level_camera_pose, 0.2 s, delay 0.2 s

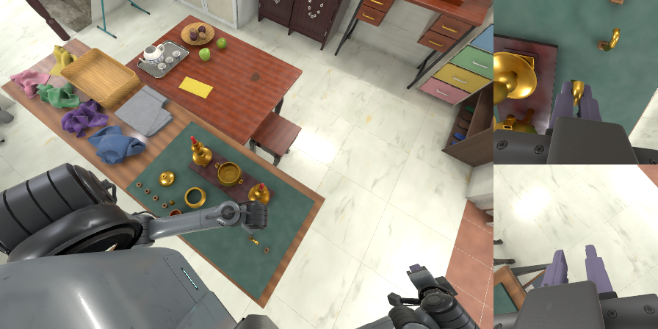R 531 661 -102, 50 82 26, 46 0 -89, 26. L 24 791 66, -2 100 1, -59 0 -81, 12. Base. Camera 977, 0 93 37, 100 0 0
R633665225550582526546500411026 L506698267498600501441500419012 B500500500

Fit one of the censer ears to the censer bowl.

L496688286499600501442500419000
